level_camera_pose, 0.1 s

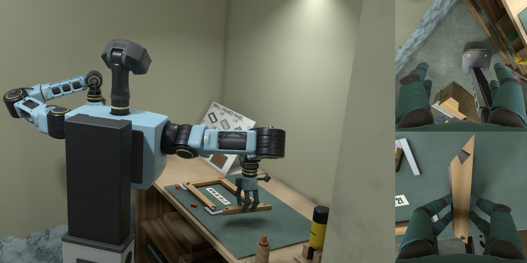R 237 813 1615, 0 100 -1, 32 -1 -95, 24, tips 19 -19 130, 19 21 131, -19 20 131, -19 -20 130. L -394 606 1813, 0 100 0, 97 0 -26, 112, tips 19 66 131, 19 -66 131, -19 -66 131, -19 66 131. Base. Camera 886, 2 30 95, 100 -6 0
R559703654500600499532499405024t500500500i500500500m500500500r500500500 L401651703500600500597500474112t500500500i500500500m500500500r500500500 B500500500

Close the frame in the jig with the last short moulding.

R553703670500600500541500409009t500520492i500468485m500469485r500530486
